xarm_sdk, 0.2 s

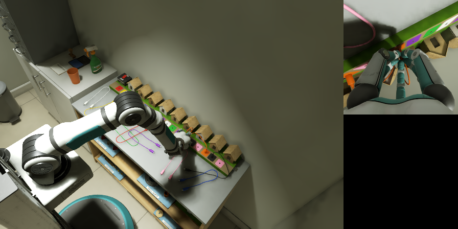R 703 -182 57, 73 27 -63, 60 22 77, 13, tips 0 -14 147, 13 -4 147, 8 13 147, -9 12 147, -13 -4 147. Base. Camera 17 -603 1203, 51 39 -77, 66 -75 6
arm.set_servo_cartesian([702.5, -182.4, 57.1, 129.4, 0.0, 110.1])
arm.set_gripper_position(70)
arm.move_thumb(0.0, -13.5, 146.7)
arm.move_index(12.6, -4.2, 146.6)
arm.move_middle(7.7, 12.7, 146.9)
arm.move_ring(-8.5, 12.4, 147.4)
arm.move_little(-12.6, -4.4, 146.6)
base.move(0.0, 0.0, 0.0)

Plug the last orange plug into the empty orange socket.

arm.set_servo_cartesian([700.4, -181.0, 48.6, 132.3, 0.2, 110.1])
arm.set_gripper_position(0)
arm.move_thumb(0.0, -13.2, 146.5)
arm.move_index(12.5, -4.3, 146.6)
arm.move_middle(-0.6, 8.9, 142.7)
arm.move_ring(-0.1, 8.9, 143.7)
arm.move_little(-12.5, -4.4, 146.6)
